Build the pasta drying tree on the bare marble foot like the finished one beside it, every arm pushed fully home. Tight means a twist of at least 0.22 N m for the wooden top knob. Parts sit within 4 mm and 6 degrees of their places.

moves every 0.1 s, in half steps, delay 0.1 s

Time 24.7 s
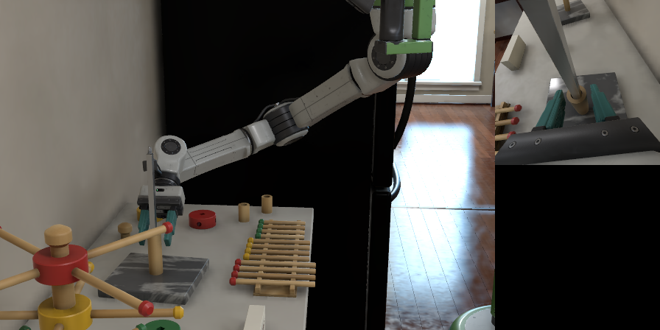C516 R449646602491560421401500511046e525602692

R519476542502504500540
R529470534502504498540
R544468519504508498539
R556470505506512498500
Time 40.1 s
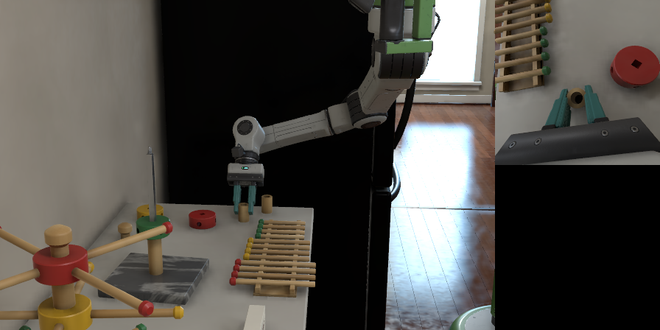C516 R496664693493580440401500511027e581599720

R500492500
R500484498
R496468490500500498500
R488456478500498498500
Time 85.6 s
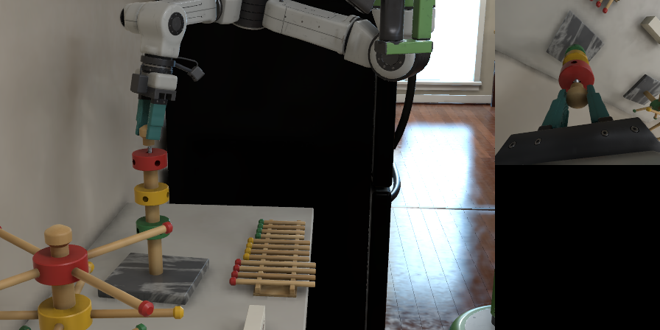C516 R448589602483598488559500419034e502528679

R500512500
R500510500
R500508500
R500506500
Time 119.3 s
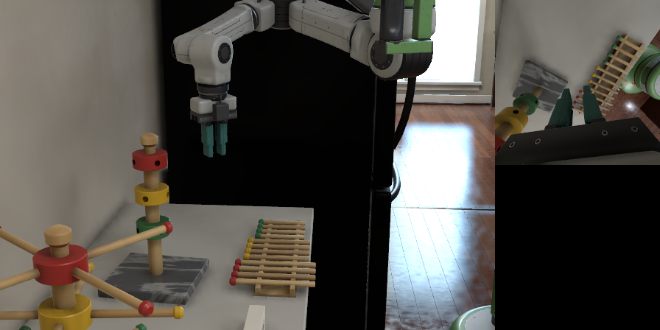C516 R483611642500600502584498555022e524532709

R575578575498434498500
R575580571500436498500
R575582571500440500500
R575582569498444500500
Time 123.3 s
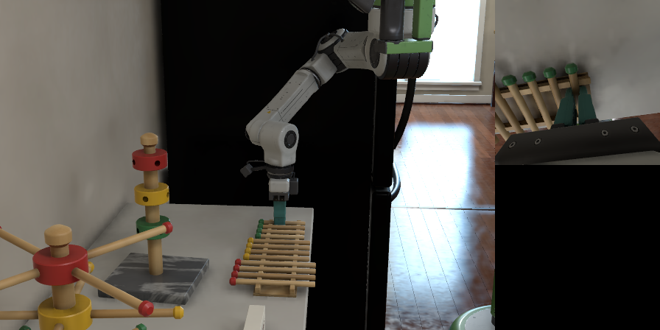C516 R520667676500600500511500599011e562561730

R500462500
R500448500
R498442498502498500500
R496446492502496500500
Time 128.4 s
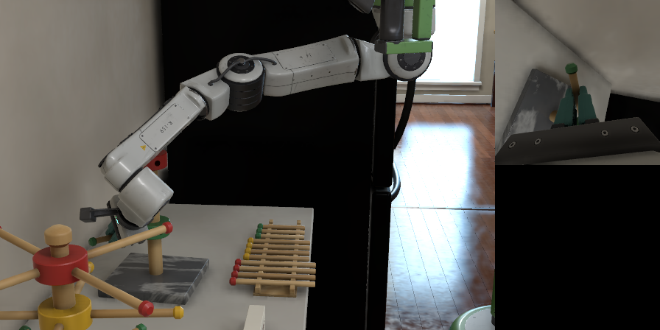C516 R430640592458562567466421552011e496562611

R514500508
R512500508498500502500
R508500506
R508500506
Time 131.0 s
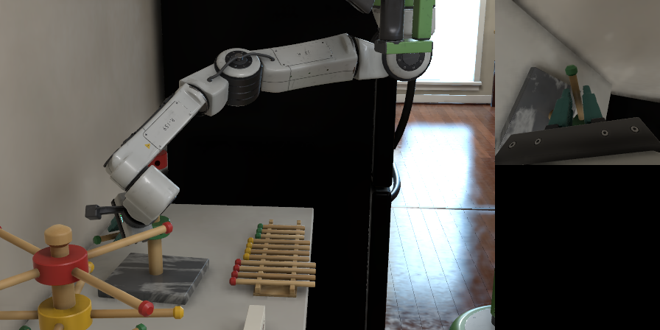C516 R431639592456561566467421552022e495560614

R506492494
R512484484
R520476474
R530472472498496500500
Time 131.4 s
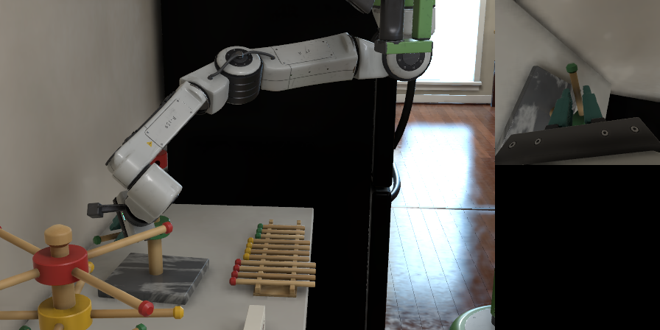C516 R434636589456562566467421552022e495558612

R542474475494492500500
R556482483490488498500
R570490491484484498500e485464556
R582498509480484498500
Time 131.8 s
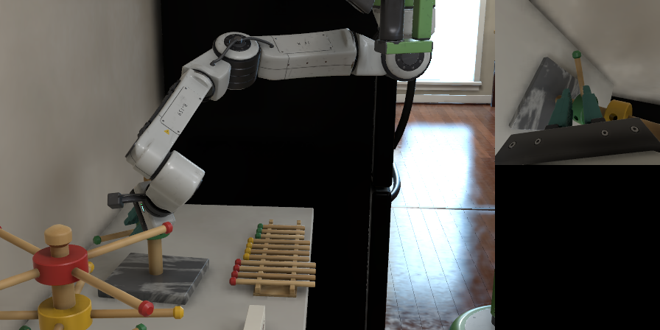C516 R443633585452565559463424554022e493552616

R592502527476486496500
R595504546474492494500
R595508567472500494500
R593510583470506492500
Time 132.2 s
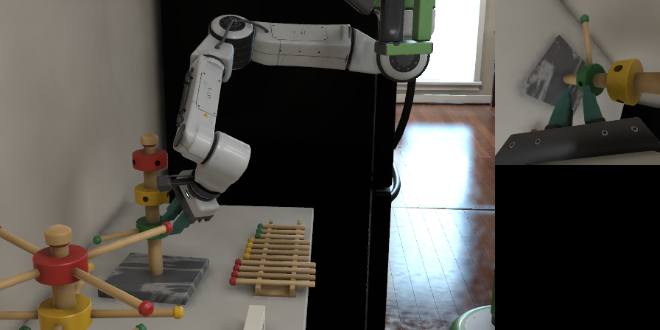C516 R462633592449575542456435563022e491544634

R587508593470510490500
R580510601470514490500
R576514605470516490500
R572518607470520488500
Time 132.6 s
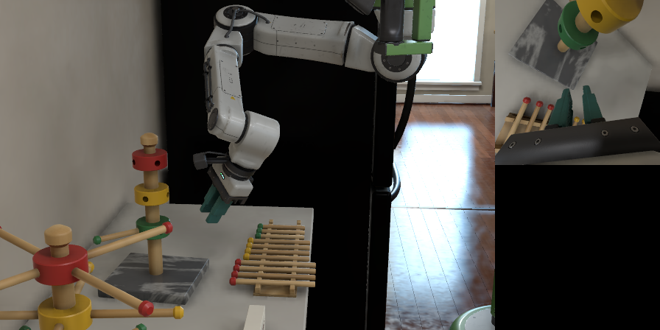C516 R482636615457587525459456580022e496541669

R570522607470526486500
R574528605470536480500
R578536601472550474500
R580538599474554470500
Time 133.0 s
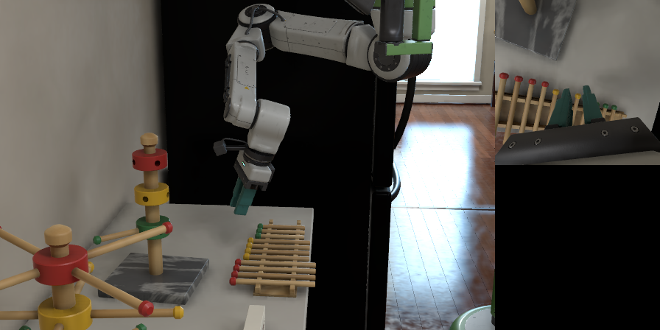C516 R496640634471595515474477594022e508542693

R578534601476550468500
R574530601480540472500
R564530597484528480500
R551532583490518488500
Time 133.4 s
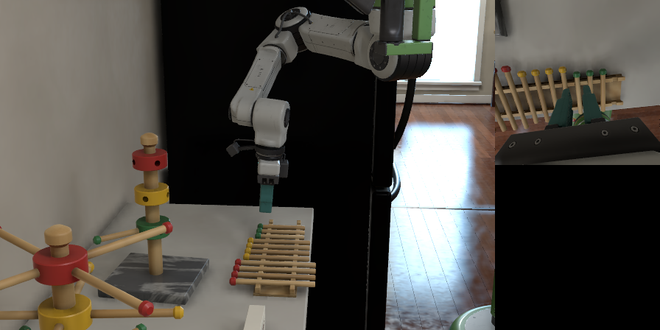C516 R512648655495600505504496600022e533546718

R537534565494510492500
R525530544496504496500
R512522526
R506512510
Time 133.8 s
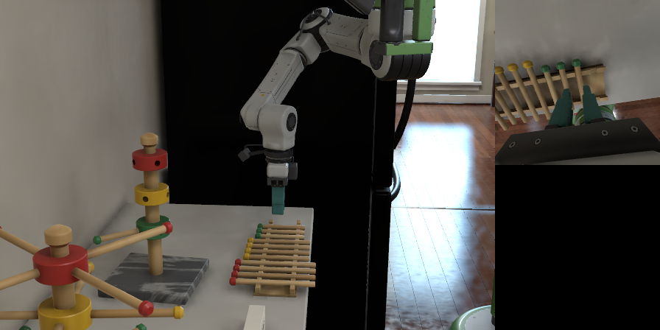C516 R519654668500600500511500599022e550547727

hold
R500500502
hold
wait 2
R500504500
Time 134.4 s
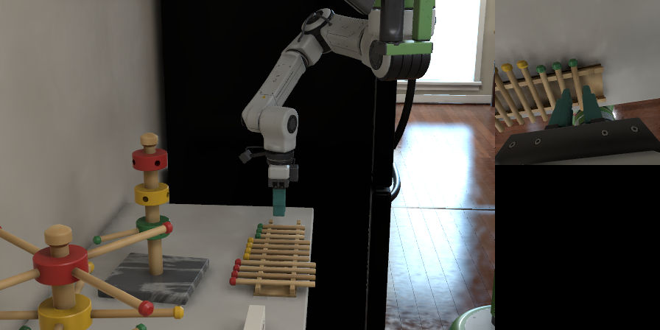C516 R519655669500600500511500599022e551548727

R500512500
R500526500
R500536500
R500538498
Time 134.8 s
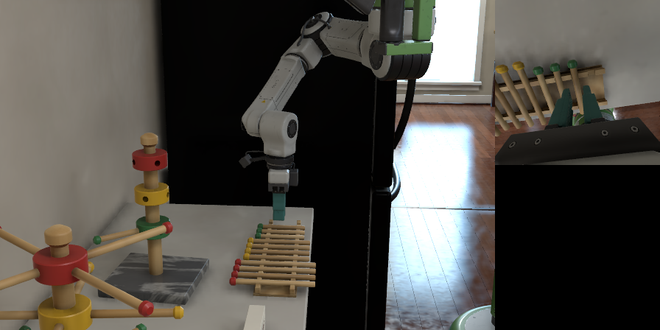C516 R519661669500600500511500599022e550552727

R500536498500500500478
R500528500
R500516500
hold
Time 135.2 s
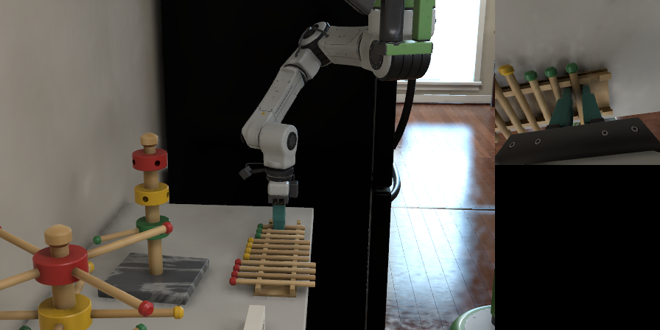C516 R519666668500600500511500599016e549557727

hold
hold
R502492500e494486498
R502482500e496480498
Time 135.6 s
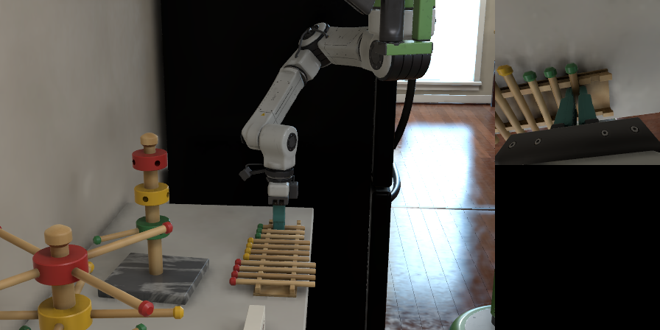C516 R519666668500600500511500599011e549556726

R500462500e502466504
R500444500e510458504
R498438498500498500500e508450502
R496448492502494500500
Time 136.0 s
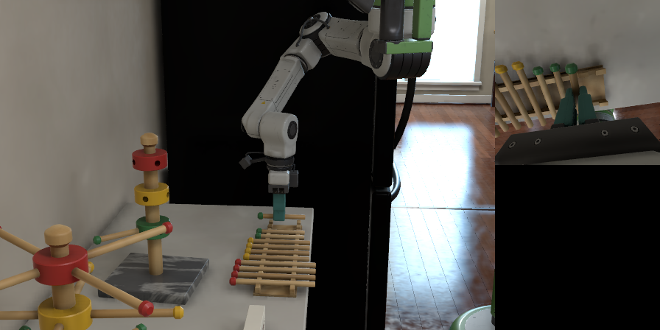C516 R519656668499600500510500599011e550548727

R488462478502484500500
R477476464504472500500
R465490449508458502500
R455500431510444506500
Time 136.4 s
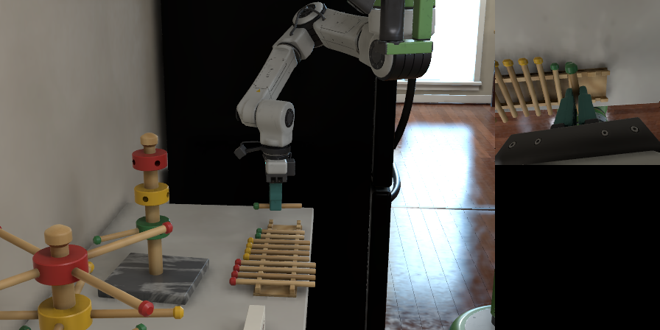C516 R515650663499600502496497600011e545544724

R443500413510430508500
R434496403512420510500
R432486395512414514500
R430478391512412518500
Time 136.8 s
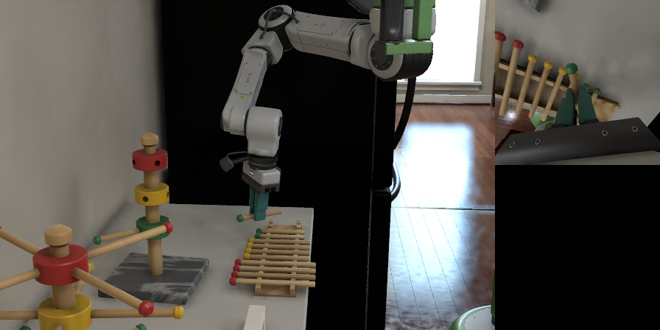C516 R503650644490599508446488583011e521544709

R430474387512412520500
R430478385510412522500
R428478383508414524500e446472399
R428478381506414526500
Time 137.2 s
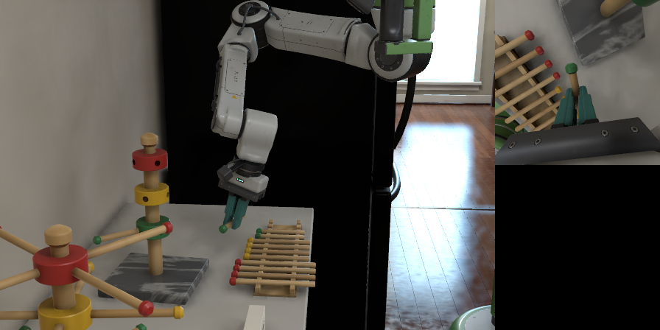C516 R488645620471596504410471532011e504540687

R430476379504416530500
R434474381502420530500
R442474391498430528500
R448478405496442526500e489488456
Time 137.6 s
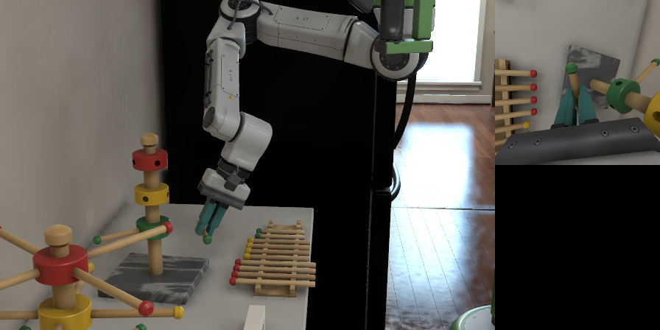C516 R474640595455588484415452476011e496535668

R455488427494460520500e491498466
R461500447496474512500
R472506470496488506500
R482506486498496502500
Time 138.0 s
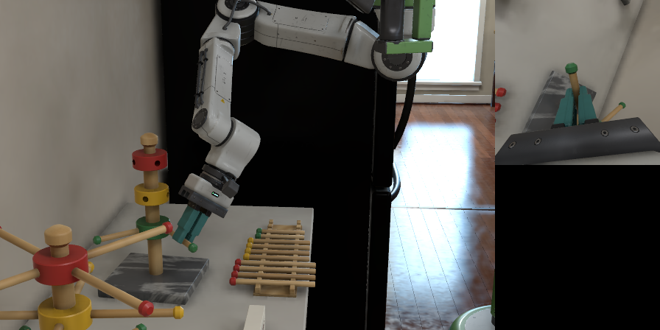C516 R464639580451581469431442456011e494534660

R492504496
R498502500500500500500
hold
hold
hold
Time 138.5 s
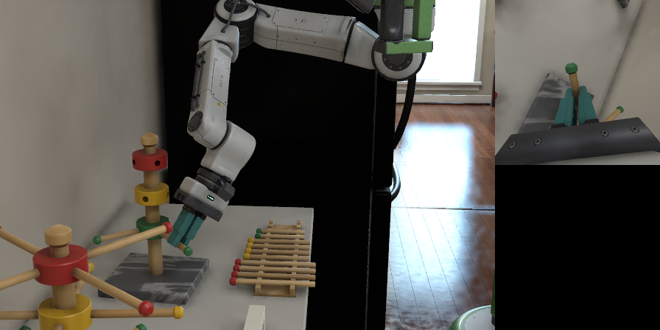C516 R463640579451581468432441456011e494536658

R498498502
R496498506
R494500512
R490500514
R486498516502502502500
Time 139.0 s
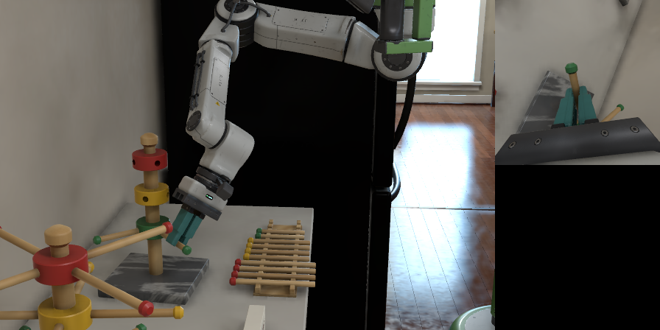C516 R462640581451581468432441456011e494535659

R484496516
R482498518502504504500
R484498518
R486498516
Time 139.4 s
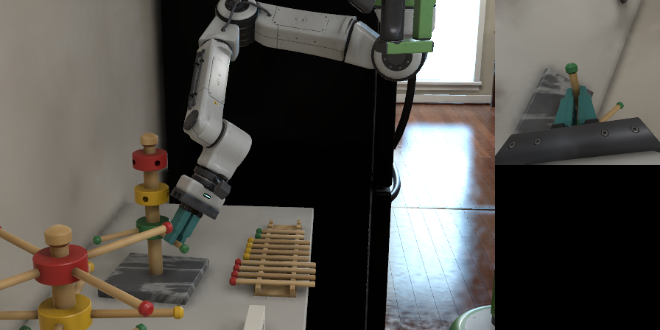C516 R460640582450581468432441457011e494535661

hold
hold
hold
R488498514
R486498518
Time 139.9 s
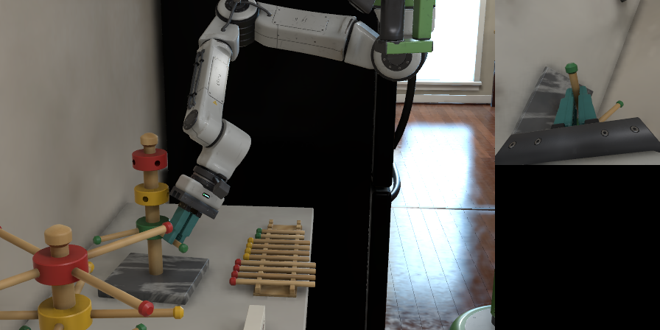C516 R460639582450581468432441457011e494535662

R484498522
R482498524504502502500
R482498524
R484498520502502502500
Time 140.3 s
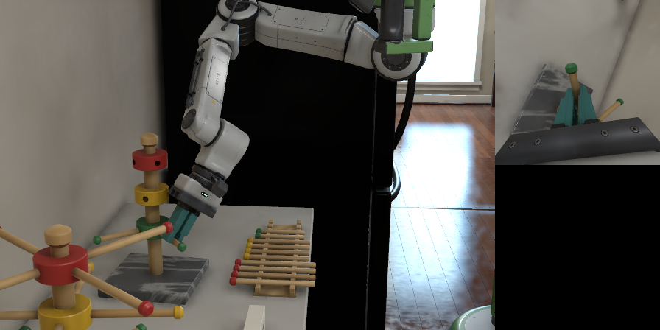C516 R459639585451581468432441456011e495534663

hold
hold
R498500504502500500500
R506500496500498500500
R508500496
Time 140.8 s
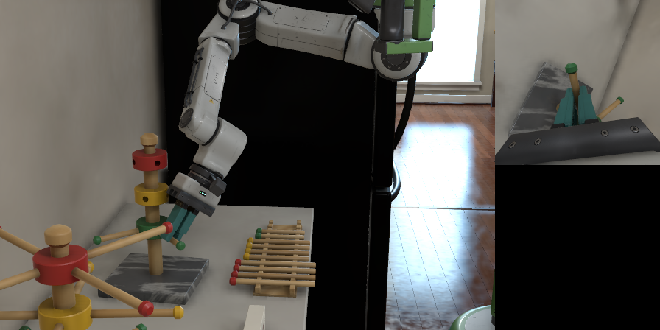C516 R459639585451581468432441456011e495534663

hold
R506500498500500498500
hold
hold
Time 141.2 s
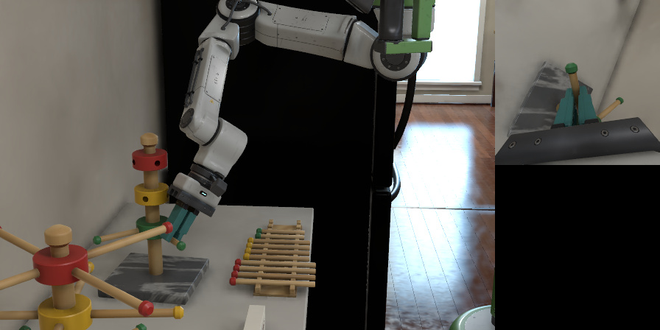C516 R459639585451581467432441456011e495534664

R506500496498500498511
hold
hold
hold
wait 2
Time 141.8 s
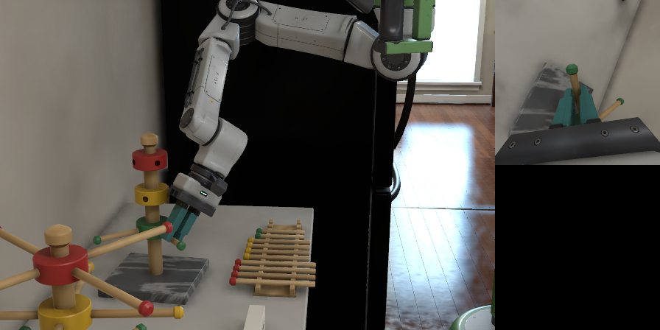C516 R459640584451581467432441456022e495535663

hold
R504494502e502488496
R508486506e504482500
R516476512e508476512
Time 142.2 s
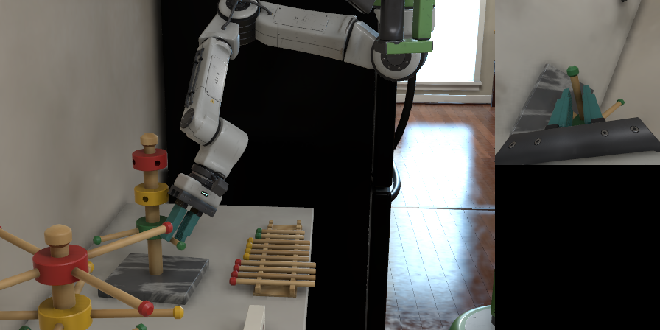C516 R460639585452581467432441456022e495533663

R522468518502500500500e512480528
R528470526506498498500e515490538
R535480535510496494500e517492544
R541498551514494490500e517492538
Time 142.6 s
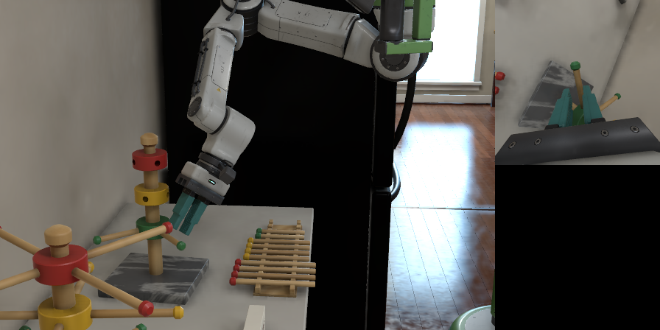C516 R464634588452582468432443455022e498530668

R547514567520492488500e519494542
R557524585528484484500e523508556
R566526599532476481500e529514568
R572520607532466479500e539508577
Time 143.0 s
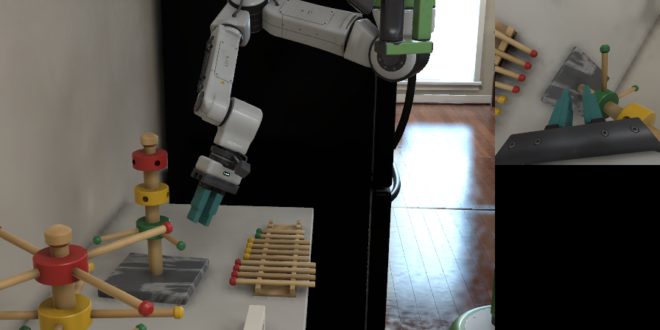C516 R476636605464591479432459440022e503530682

R574516609532456479500e547504581
R574514609530442482500e553504579
R570512605526430486500e559502577
R564510597522422488500e561506571
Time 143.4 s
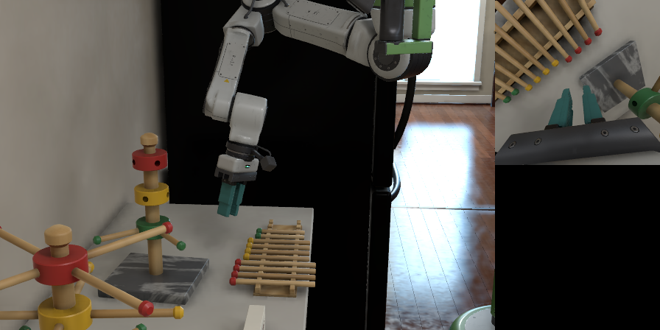C516 R491639628482598491455483412022e515531699

R559510587520422488500e557508561
R561516585518436488500e551506547
R567522583516456488500e555516551
R565534575510490490500e557530553
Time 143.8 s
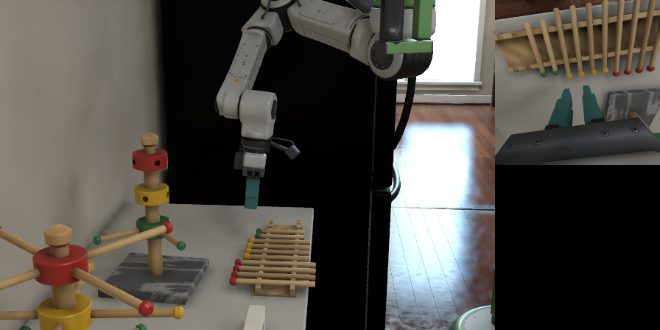C516 R505643647493600498502498400022e527533712

R559542561502520490500
R547548545500528494500
R533546533500522496500
R520534518
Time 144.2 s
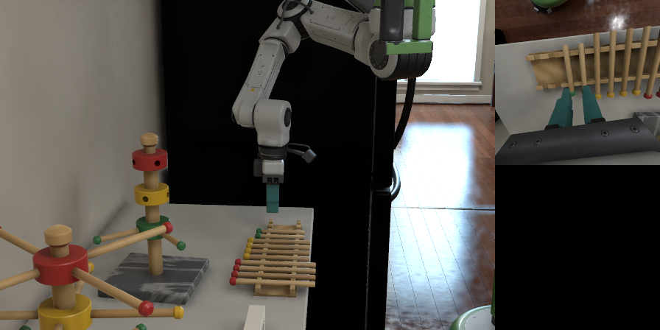C516 R516652659499600500492500400022e536541719

R510520510500504500500
R504508504500502500500
hold
hold
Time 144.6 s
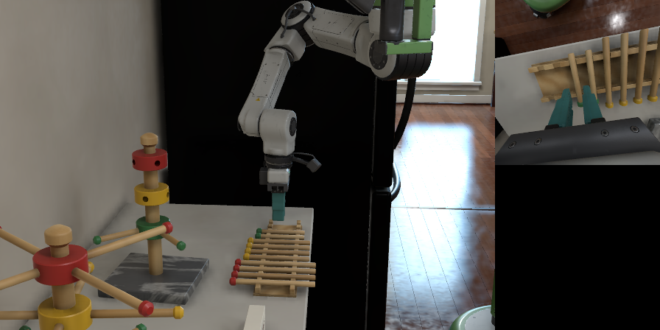C516 R518656661500600500489500401022e537543720

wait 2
R500504500
R500512500
R500526500
R500536500
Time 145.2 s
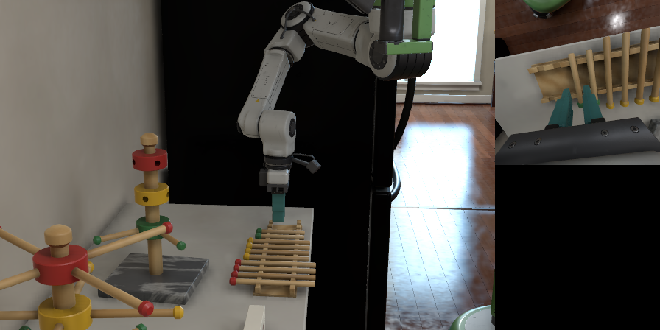C516 R518657661500600500489500401022e537544720

R500540500
R502536500500500500478
R500526500e506532504
R500516500e514528510
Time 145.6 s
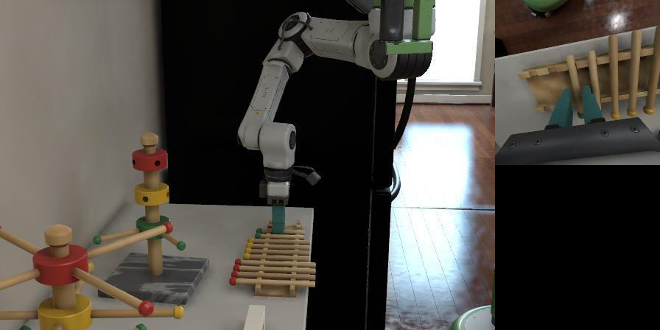C516 R518665661500600500489500401022e536552720

Re510516506
hold
hold
hold
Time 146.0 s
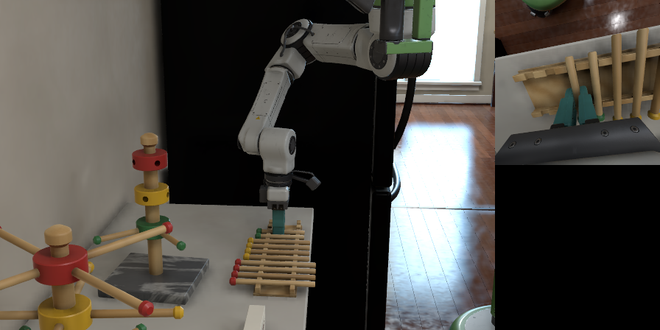C516 R518667661500600500489500401011e537554721

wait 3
R500492500
R500482500
R500464500
R500448500
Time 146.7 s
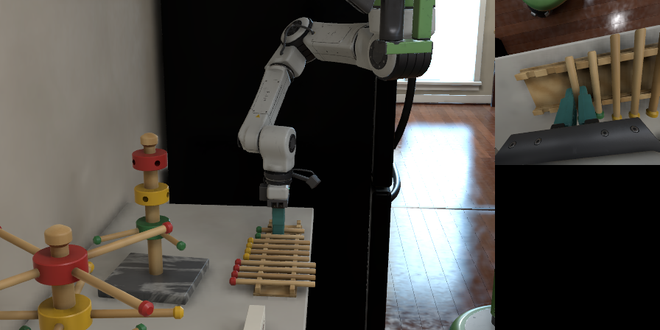C516 R518664661500600500489500401011e537551721

R500440498
R496444494500506500500e508456502
R486456488502516498500e498480496
R476470482504528498500e482494488
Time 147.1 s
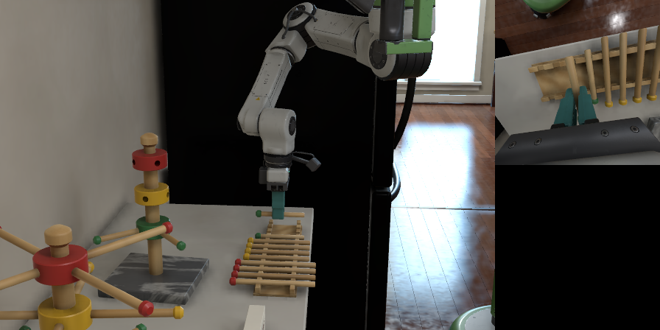C516 R518652660500600500486500401011e538542721

R464484475506542496500e466508483
R458492469506554494500
R457496467506566492500
R459496467508576492500
